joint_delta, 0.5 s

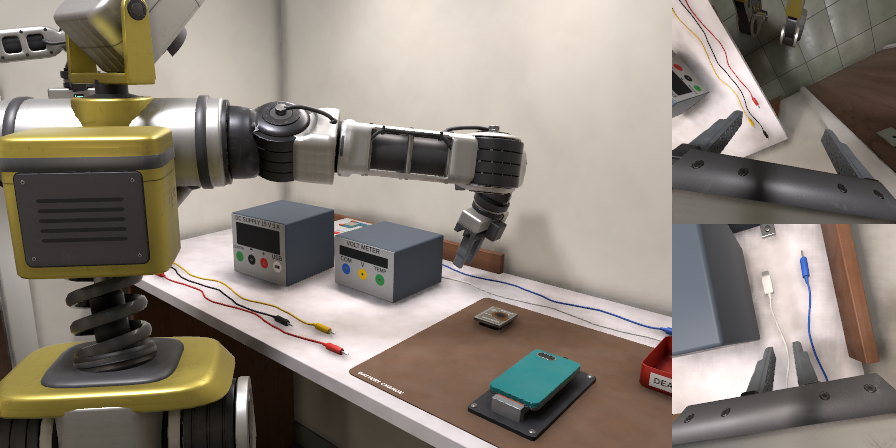R joints 122 100 -132 75 -72 69 111, 335 -595 52, 28 24 -93, 65 -76 0, 25. L joints 118 42 -93 110 -65 97 -111, 377 146 282, 0 0 -100, 0 100 0, 110. Torso joints 384. Base. Camera -759 -220 435, 96 -9 -26, -10 -100 0

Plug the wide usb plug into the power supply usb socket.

R470483480487536459479500 L499500499501499499500500 T501 B500500500
